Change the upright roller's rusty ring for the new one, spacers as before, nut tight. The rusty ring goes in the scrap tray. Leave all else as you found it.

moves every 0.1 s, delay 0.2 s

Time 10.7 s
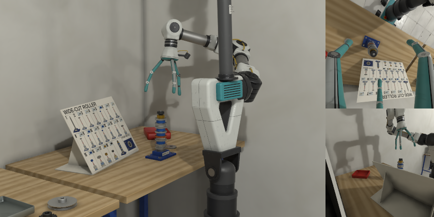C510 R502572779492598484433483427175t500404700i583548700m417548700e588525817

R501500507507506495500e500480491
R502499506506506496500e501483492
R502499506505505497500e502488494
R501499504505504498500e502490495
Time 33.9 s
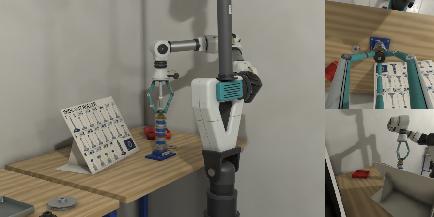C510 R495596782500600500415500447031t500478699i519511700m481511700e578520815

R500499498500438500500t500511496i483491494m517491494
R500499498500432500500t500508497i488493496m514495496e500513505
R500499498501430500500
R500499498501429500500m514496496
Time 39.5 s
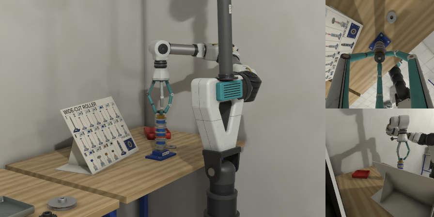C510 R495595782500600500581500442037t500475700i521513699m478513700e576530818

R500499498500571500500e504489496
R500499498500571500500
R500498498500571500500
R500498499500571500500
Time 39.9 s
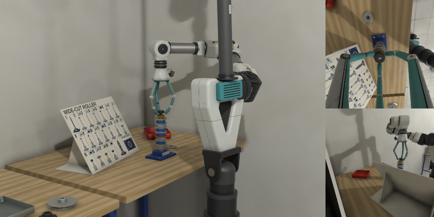C510 R495596782500600500513500401037t500475700i521513699m478513700e576526817

R499499499500572500500e505489496
R500499499500572500500
R500499498500559500500
R500499498500537500500
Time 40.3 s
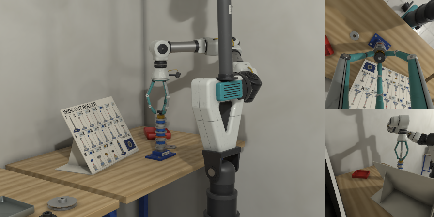C510 R495595782500600500436500423037t500475700i521513699m478513700e577522815

hold
hold
hold
hold
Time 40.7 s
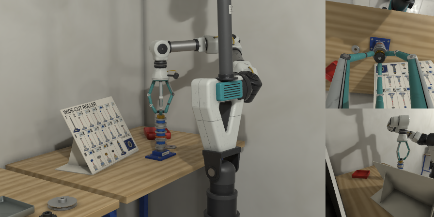C510 R495595782500600500415500448037t500475700i521513699m478513700e577521815

Rt500503500i499499501m503498500
R500499498501499500500t500505500i497498501m505497500
R500499498501498500500t500505500i496497500m505497500
R500499498500493500500t500505500i495497500m505497500
R500499498500475500500t500503499i496498499m504498499
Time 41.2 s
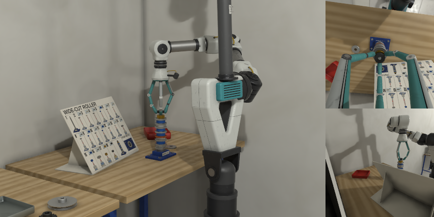C510 R495595782500600500415500447031t500478700i519511700m481511700e577520815

R500499499500454500500t500508497i490494497m511495496e502509504
R500499499500439500500t500513495i485490494m518492493
R500498499500432500500t500515495i483489493m520491492
R500498498500429500500t500509497i488492495m514494495
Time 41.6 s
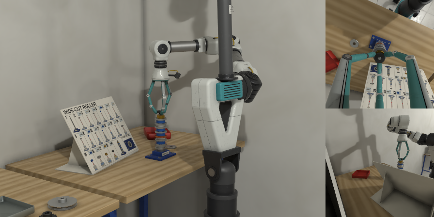C510 R495596782500600500444500417028t500480699i518511700m482509700e577523816

R500498498500429500500e500511504
R500498498501429500500t500509498
R500498498501429500500
R500498498500428500500
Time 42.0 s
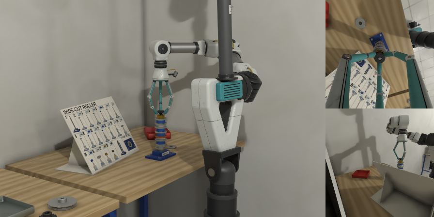C510 R495596782500600500521500402028t500480699i518510699m482509700e576527817

R500498498500428500500
R500498498500429500500e501512504
R500498498500429500500
R500498498500429500500
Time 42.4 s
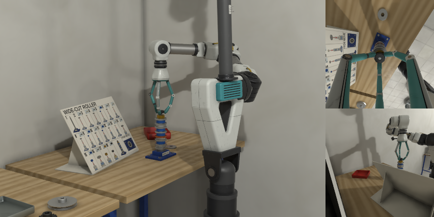C510 R495595782500600500586500449028t500480699i518510699m482509700e575531819

R500498498500429500500
R500498498500429500500e500510503
R500498498500428500500
R500498498500428500500
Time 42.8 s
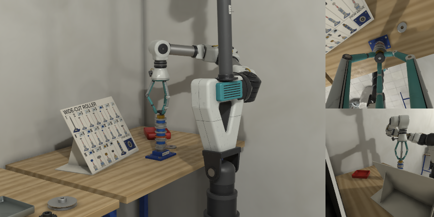C510 R495595782500600499596500528028t500480699i518510699m482510700e574535820

R500498498500428500500
R500498498500429500500e499510502
R500498498500429500500
R501498498500429500500m515495495
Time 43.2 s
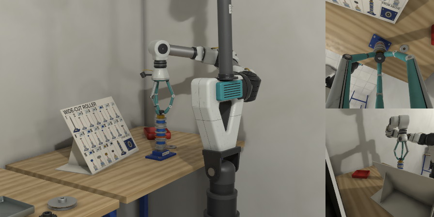C510 R495595782500600499544500590028t500480699i518510699m482510700e573538820

R500498498500429500500e501508502
R500498498500429500500
R500498498500428500500
R500498498500428500500
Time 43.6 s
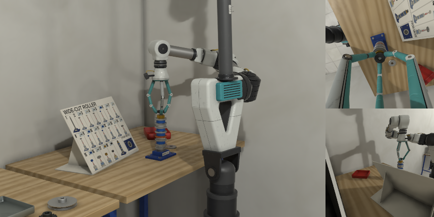C510 R495595782500600500465500594028t500480699i518510699m482510699e572540821

R500498499500428500500e500509502
R500498498500429500500
R500498498500433500500
R500498498500452500500
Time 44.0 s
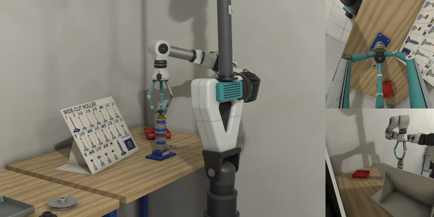C510 R495595782500600500407500537028t500480699i518510699m482510699e571543821

R500498498500473500500i486493496m515493495
hold
hold
Ri488493495m515494495
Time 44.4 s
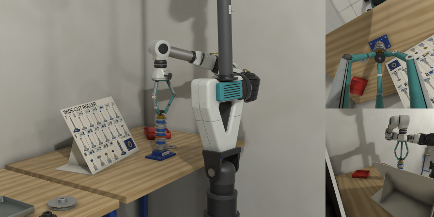C510 R495595782500600500400500496028t500480699i518511700m482510700e571545821

hold
R500498498501501500500t500504499i494496498m508497498
R500498498501503500500t500499500i500500501m500499500
R500498498500515500500i501501500m499500500
R500498498500534500500t500499500i501501500m499501500e505495500
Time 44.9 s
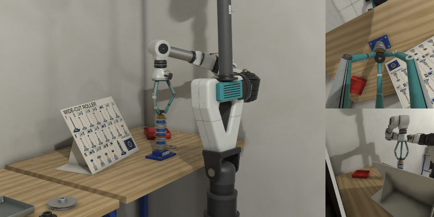C510 R495595782500600500400500496029t500480699i518511699m481510700e571545821

R500499499500551500500t500498500i501501500m499501500
R500499499500561500500t500497500i502501500m498501500
R500499498500565500500i502501500e507494500
R500499499500566500500i502501500
